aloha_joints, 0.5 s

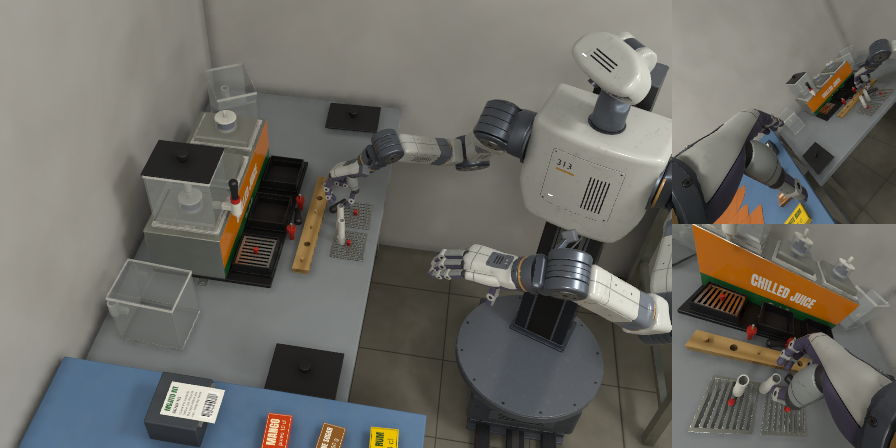R joints -35 16 59 135 20 -89 55, 210 -573 107, 20 2 -98, 11 -99 0, 32, tips 15 23 124, 24 70 125, 7 70 125, -10 40 66, -21 39 59. L joints 84 7 -42 69 97 -82 -30, 573 -88 458, 0 -36 -93, 0 93 -36, 96, tips 15 12 123, 21 -106 124, 4 -106 125, -13 -107 122, -28 -104 102. Torso joints 620. Base. Camera 1433 153 1527, -59 -35 -73, -52 85 1
[1.474, 0.128, -0.732, 1.200, 1.688, -1.426, -0.532, 1.00, 0.015, 0.012, 0.123, 0.021, -0.106, 0.124, 0.004, -0.106, 0.125, -0.013, -0.107, 0.122, -0.028, -0.104, 0.102, -0.613, 0.284, 1.034, 2.358, 0.341, -1.553, 0.966, 0.33, 0.015, 0.023, 0.124, 0.024, 0.070, 0.125, 0.007, 0.070, 0.125, -0.010, 0.040, 0.066, -0.021, 0.039, 0.059, 0.620, 0.000, 0.000, 0.000]

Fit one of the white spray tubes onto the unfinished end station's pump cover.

[1.475, 0.128, -0.732, 1.199, 1.688, -1.426, -0.531, 1.00, 0.015, 0.012, 0.123, 0.021, -0.106, 0.124, 0.004, -0.106, 0.125, -0.013, -0.107, 0.122, -0.028, -0.104, 0.102, -0.647, 0.205, 0.912, 2.259, 0.242, -1.348, 1.000, 0.33, 0.015, 0.023, 0.124, 0.024, 0.070, 0.125, 0.007, 0.071, 0.125, -0.010, 0.041, 0.065, -0.021, 0.039, 0.059, 0.620, 0.000, 0.000, 0.000]
